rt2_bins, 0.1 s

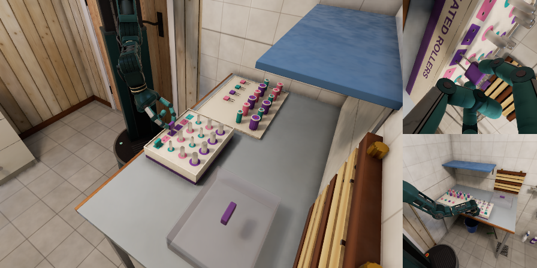R 623 -63 929, 72 38 -59, 52 27 81, 33, tips 0 29 106, 20 11 153, -20 11 153. Base. Camera 1219 -283 1468, -62 39 -68, 50 87 4

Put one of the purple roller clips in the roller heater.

0 128 128 127 129 128 128 223 128 128 128 128 128 128 128 128 128 128 128 128
